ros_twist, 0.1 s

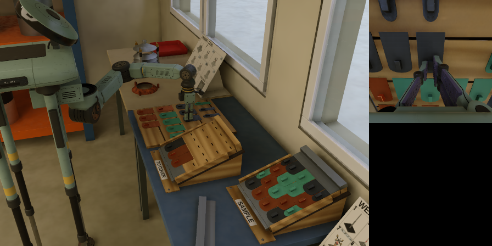R 745 60 21, 0 1 -100, -5 -100 -1, 11. Base. Camera 169 -1491 942, 29 81 -50, 94 -34 0

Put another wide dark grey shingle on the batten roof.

twist: {linear: {x: 0.000, y: 0.000, z: 0.039}, angular: {x: 0.00, y: 0.00, z: 0.00}}
gripper: {position: 0.000}
cmd_vel: {linear: {x: 0.000, y: 0.000}, angular: {z: 0.00}}
